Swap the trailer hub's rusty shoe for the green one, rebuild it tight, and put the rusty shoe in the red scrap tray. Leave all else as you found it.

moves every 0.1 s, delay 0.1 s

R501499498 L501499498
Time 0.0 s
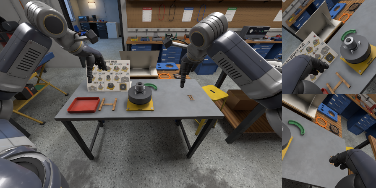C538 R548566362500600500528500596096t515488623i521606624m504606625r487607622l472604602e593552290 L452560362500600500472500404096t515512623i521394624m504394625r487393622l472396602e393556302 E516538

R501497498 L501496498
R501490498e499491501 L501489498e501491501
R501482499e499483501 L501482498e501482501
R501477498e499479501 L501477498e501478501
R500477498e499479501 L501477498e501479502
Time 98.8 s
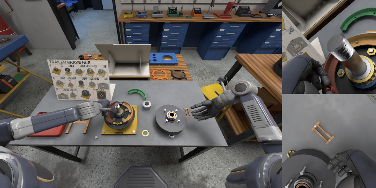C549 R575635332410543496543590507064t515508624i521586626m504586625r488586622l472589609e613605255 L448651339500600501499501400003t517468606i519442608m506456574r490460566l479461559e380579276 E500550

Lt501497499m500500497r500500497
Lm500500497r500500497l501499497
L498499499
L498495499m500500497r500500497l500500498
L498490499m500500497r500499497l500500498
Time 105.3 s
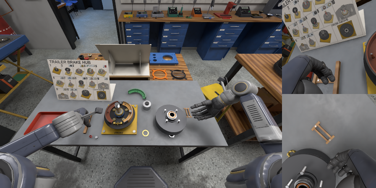C549 R575635332410544496543590507064t515508624i521586626m504586625r488586622l472589609e613605255 L430638320500600501555501417026t515474624i524434626m506431626r490460566l478461559e378591254 E500550

L516494523500482501500t500497500m500504500e523521556
L517496524500482501500t500498499i499503499m500502499r500500499e527517554
L517497525500483501500t500494499i499504499m500504499r500500497l500500498
L516497525501483501500t500499500i500501500m500501500r499500500l501500500
L516498525501483501500t500497500i500501500m500502500r500500499l501500499e527493544
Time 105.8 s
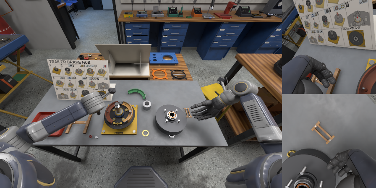C550 R575635332410544496543590507064t515508624i521586626m504586625r488586622l472589609e613605255 L439636334499600501580501440017t515469624i523438625m506437625r490460564l479461558e393600282 E500550

L516498525500483500500t500502501i500498501m500499501r500500502l500500501e522473547
L515499524500483500500i500498500m500499500l500500501e521468543
L512507518501488500500r500500501e516478528
L507514510501493500500e511489515
L502510503e505496506
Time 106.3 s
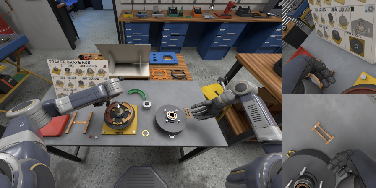C550 R575635332410543496543590507064t515508624i521586626m504586625r488586622l472589609e613605254 L446638345498600501592502462020t515471625i523436625m506436625r490460566l479461560e402589299 E500550

Le501499501
hold
L499500499500500500500
hold
L499501499
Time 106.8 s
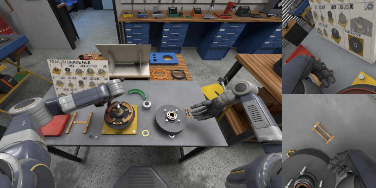C549 R575635332410543496543590507064t515508624i521586626m504586625r488586622l472589609e613605255 L446640346498600501593502463020t515471625i523436625m506436625r490460566l479461560e404588301 E500550

L499509499500499500500e501497502
L499518499e502495504
L499519499501499500500e502499502
L500516499
L500509499500500500500
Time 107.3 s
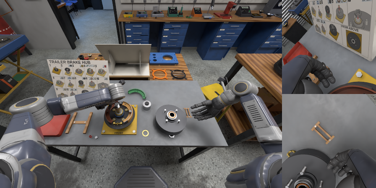C550 R575635332410543496543590507064t515508624i521586626m504586625r488586622l472589609e613605255 L446647346498600501594503465020t515471625i523436625m506436625r490460566l479461560e404587301 E500550

hold
hold
Lt500495500i500503500m500504500
Lt500494500i500504500
Li500504500m500505500
Lt500494499i500504500m500505500
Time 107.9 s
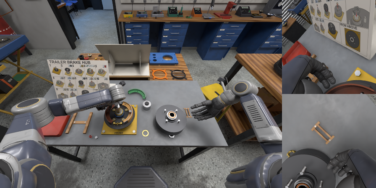C549 R575635332410543496543590507064t515508624i521586626m504586625r488586622l472589609e613605255 L446648346498600501593503465015t515468625i524438625m506439625r490460566l479461560e404588301 E500550

Lt500494499i500504500m500505500
Lt500495500i500504500m500505500
Lt500501500i500505500m500505500
Li500505500m500501500
Li500505500m500500499
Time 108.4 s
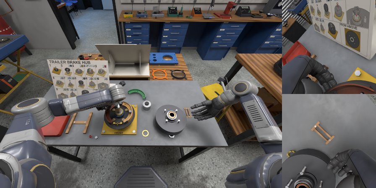C549 R575635332410543496543590507064t515508624i521586626m504586625r488586622l472589609e613605255 L446648346497600501593503465004t515464625i524445625m507445626r490460566l479461560e404588301 E500550

Lt500491498i499503499m499504498
Lt502474490i498509495m499512494r500500497l500500498
Lt505462480i496516491m498518490
L499499499t506460476i495519490m498520488r500500497l501500497
L499493499t505461477r500500497
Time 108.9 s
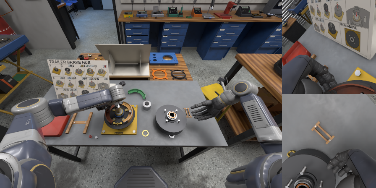C550 R575635332410543496543590507064t515508624i521586626m504586625r488586622l472589609e613605255 L446649346498600501593503465000t516461624i524447625m507446625r490460564l478461558e404588301 E500550

L499487499r500500497l501499497e499487505
L499484499r500500497e499478508
L499483500r500500497l500500498e499475508
L499481500r500499497l500500498e499474507
L499480499e500475506
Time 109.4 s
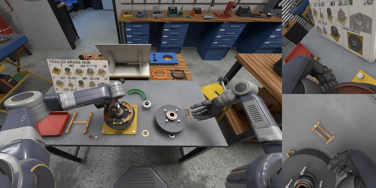C550 R575635332410543496543590507064t515508624i521586626m504586625r488586622l472589609e613605255 L446642346497600501594503465000t516461624i526447625m507446625r490460560l479460554e403580304 E500550

L500487498m498521487r500499498l500499498e499484503
L500494498e500496501
Le501499501
Lr499499499l500499499
hold
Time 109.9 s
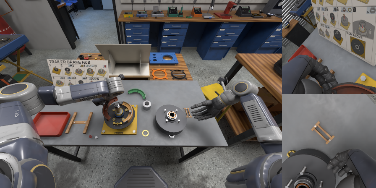C550 R575635332410543496543590507064t515508624i521586626m504586625r488586622l472589609e613605255 L446637346497600501593503465000t516461624i526447625m506446625r490459557l478459552e403573305 E500550

hold
hold
L499500499
hold
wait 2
L489499498e493492496
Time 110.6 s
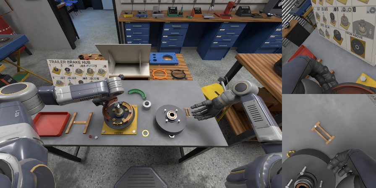C550 R575634332410543496543590507064t515508624i521586626m504586625r488586622l472589609e613605255 L446637346497600501593503465000t516461624i526447625m506446625r490458556l478458551e403573305 E500550

L478500498499499500500e486483492
L466501499e480486485
L457503500499499500500t506461477i493519490m499521487r500499499e476491479
L456511499498499500500e479498479
L461522499498499500500e484506482
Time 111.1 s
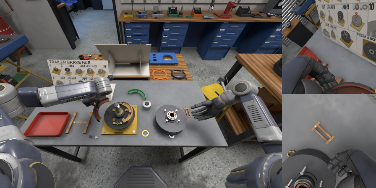C550 R575635332410543496543590507064t515508624i521586626m504586625r488586622l472589609e613605255 L428640346497600498594502466000t516461624i524447625m506447625r490457556l478458551e392568296 E500550

L472533499498499500500e492514489
L482539499499499501500e499524494
L491539499
L498535499
L500525499
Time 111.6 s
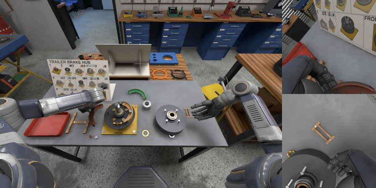C550 R575635332410544496543590507064t515508624i521586626m504586625r488586622l472589609e613605255 L418659346497600496595502467000t516461624i524447625m506447625r490457556l478458551e390577292 E500550

L500515499t504470485i496515493m499516491
L500506499t501489496i498505498m500506497
Lt500501500i500499500m500499500
Lt500502500i500498500m499498500
Lt500503500i500497500m499497500
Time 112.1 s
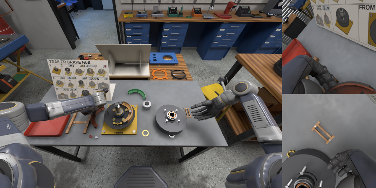C549 R575635332410543496543590507064t515508624i521586626m504586625r488586622l472589609e613605255 L418664346496600497594502467003t516463624i524445625m506445625r490457556l478458551e392582292 E500550

Lt500504500i500496500m500496500
Lt500509500i500492500m500492500r500501504l500502504
Lt500510500m501493500l500501503
Lt499509500r500502506l501502505
Lt499506501l501500503
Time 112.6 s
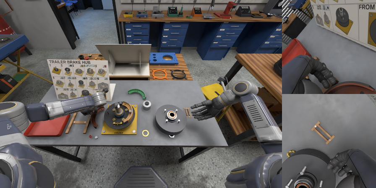C550 R575635332410543496543590507064t515508624i521586626m504586625r488586622l472589609e613605255 L419664346496600497595502467019t516471624i524437625m506436625r490458559l478460554e392582292 E500550

L500498499r500500502l500500503
L500488499t500498501r500500502l500500502
L499476499t500496500r500500502e496486500
L499471499r500500502l501500501e495483500
L500473499r500500502l501500501e496485500
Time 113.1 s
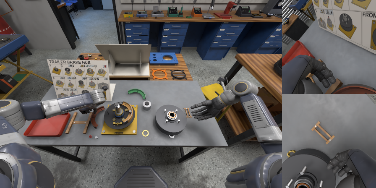C550 R575635332410543496543590507064t515508624i521586626m504586625r488586622l472589609e613605255 L418658346496600497595502467021t515472625i524436625m506436625r490460564l478460558e391579292 E500550

L500484499r500500502
Ll500501501
hold
hold
R500490499 L500492499500504500500i500499500m500499500
R500480499 L501483499500509500500
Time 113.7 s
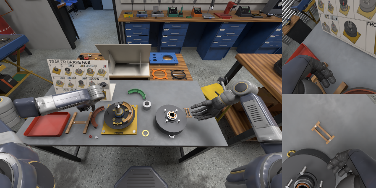C550 R575635332410543496543590507064t515508624i521586626m504586625r488586622l472589609e613605255 L418652346496600497595502467021t515471624i524436625m506436625r490460566l478461560e390575292 E500550

R499469498e509483506 L502476500500513500500
R499463498e515472505 L505472500501517499500t500501500
R500467499e516469504 L509472502501518499500
R500476499e512474503 L513476504500518500500
R500488499e506486502 L518480505500519500500
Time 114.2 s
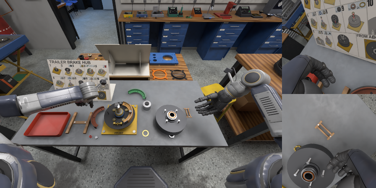C549 R575619332410544496544590507064t515508624i521586626m504586625r488586622l472589609e619594257 L421639347496600498583502444022t515472624i524435625m506435625r490460566l478461560e385565288 E500550

L522483507500519499500
R500499499 L526487508500518499500e503489505
L529489509501518499500
L530491510501519499500
L532492510500519499500
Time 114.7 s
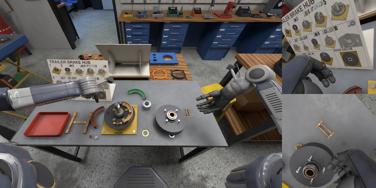C550 R575616332410544496543590507064t515508624i521586626m504586625r488586622l472589609e621590257 L434631351496600500557502418022t515472624i524435625m506435625r490460566l478461560e386559289 E500550

L532492510500518499500e510495512
L532492510500518499500e510494512
L531491510501519500500e510497511
L531492510501519499500e511498511
L532492510500518499500
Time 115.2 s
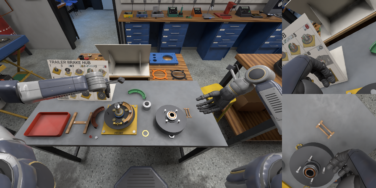C550 R575616332410543496543590507064t515508624i521586626m504586625r488586622l472589609e621590256 L452627358497600501524502403022t515472624i524435625m506435625r490460566l478461560e391557295 E500550

L532491510500518499500
L531491510501518499500
L531491510501519499500e511498510
L531492510500519499500e513496511
L532492510500518499500
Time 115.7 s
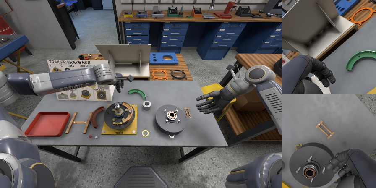C550 R575616332410543496543590507064t515508624i521586626m504586625r488586622l472589609e621590256 L472622364499600502484501401022t515472624i524435625m506435625r490460566l478461560e400555303 E500550

L532491510501518499500
L531491510501519499500
L531491510500519499500e517504512
L530492509500518499500e520503513
L524494507501514499500
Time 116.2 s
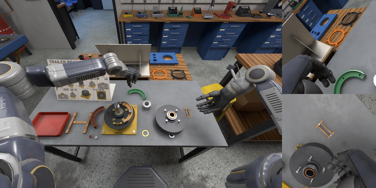C550 R575616332410543496543590507064t515508624i521586626m504586625r488586622l472589609e621590256 L489617370501600502454502411022t515472624i524435625m506435625r490460566l478461560e407556308 E500550

L517495505501510499500
L509497502500506499500
hold
hold
hold
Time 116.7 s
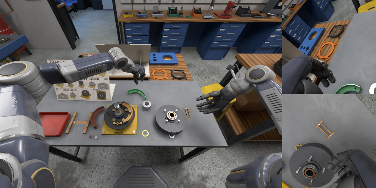C550 R575616332410543496543590507064t515508624i521586626m504586625r488586622l472589609e620590256 L497616373502600501439502421022t515472624i524435625m506435625r490460566l478461560e412559311 E500550

hold
L499499499
B504495500
B509490500
B510489499
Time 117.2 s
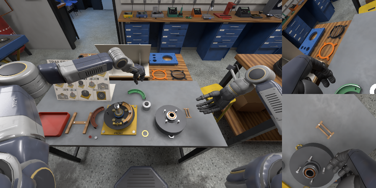C549 R575616332410544496543590508064t515508624i521586626m504586625r488586622l472589609e622590257 L498615373502600502439503420022t515472624i524435625m506435625r490460566l478461560e413559313 E500550

hold
hold
L495497494501500500500
hold
hold
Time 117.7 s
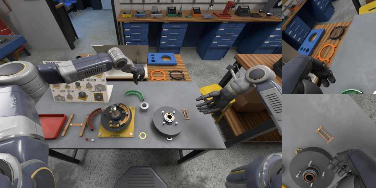C550 R575616331410544496543590507064t515508624i521586626m504586625r488586622l472589609e621590256 L497616372502600502439503420022t515472624i524435625m506435625r490460566l478461560e412558311 E500550

L502501502
hold
hold
hold
hold
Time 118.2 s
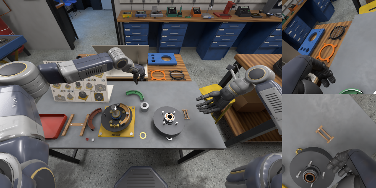C550 R575616332410543496543590507064t515508624i521586626m504586625r488586622l472589609e620590256 L497616373502600502439502420022t515472624i524435625m506435625r490460566l478461560e412558311 E500550

L498506505
L499515514
L500525522
L499531528
L499534529e522524508
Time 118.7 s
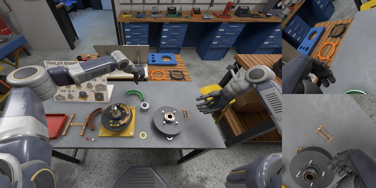C550 R575616332410543496543590507064t515508624i521586626m504586625r488586622l472589609e621590256 L497624381502600501439502420022t515472624i524435625m506435625r490460566l478461560e415564313 E500550

L498534528e523521507
L498536524
L499538518
L499533510
L499524503
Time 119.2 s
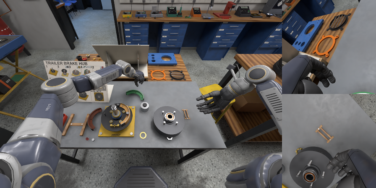C550 R575616332410543496543590507064t515508624i521586626m504586625r488586622l472589609e621590256 L497645394502600501439502420022t515472624i524435625m506435625r490460566l478461560e427577316 E500550

L499511500
hold
hold
hold
hold
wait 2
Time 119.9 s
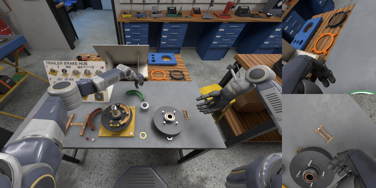C550 R575616332410543496543590507064t515508624i521586626m504586625r488586622l472589609e621590256 L497649395502600502440503420022t515472624i524435625m506435625r490460566l478461560e430581315 E500550

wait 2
L499509498
L499520497
L499526497501499500500e508512498
L498526497e509511499
L498522497500499500500
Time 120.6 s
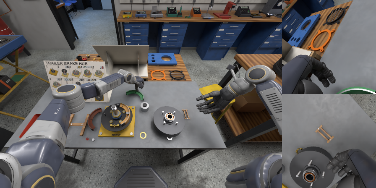C550 R575616332410543496543590507064t515508624i521586626m504586625r488586622l472589609e621590256 L497658394501600502440503420022t515472624i524435625m506435625r490460566l478461560e432585315 E500550

L499516498
L499507499
L499501499
hold
L499499498t500495500i500503500m500504500
Li500504500m500505500
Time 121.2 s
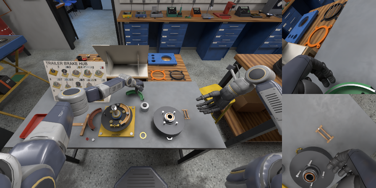C550 R575616332410543496543590507064t515508624i521586626m504586625r488586622l472589609e620590256 L497665394501600502441503420021t515471624i524436625m506436625r490460566l478461560e434589314 E500550

Lt500495500i500504500m500505500
Lt500495500i500504500m500505500
Lt500495500i500504500m500505500
Lt500495500i500504500m500505500
Lt500495500i500504500m500506500
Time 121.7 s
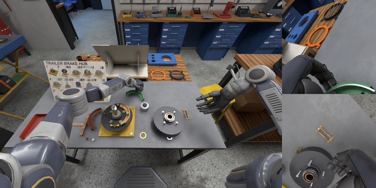C550 R575616332410543496543590507064t515508624i521586626m504586625r488586622l472589609e620590256 L497665394501600502441503420006t515464625i524442625m506444626r490460566l478461560e434589314 E500550

Lt500500499i500504500m500506500
Lt500501499i500505500m500501499
Li500505500
Lt502482494i498506497m499508496r500500499l500500499
Lt504466486i496512494m498516492r500500497l501500497
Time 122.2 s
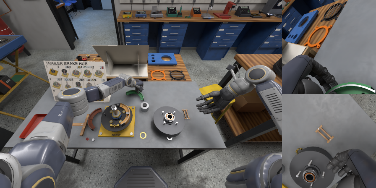C550 R575616332410543496543590507064t515508624i521586626m504586625r488586622l472589609e620590256 L497665394501600502441503420004t515465624i525447626m507446625r490460566l478461560e434589314 E500550

L499498498t505462481i496514492m498518490
L499494498i496516492m497519489r500500497l501499497
L499489499t503468484i496514493m496518490r500500497l501499497
L499482499t503471486i497513494m498517491
L499477498m498515491r500500497l500500498
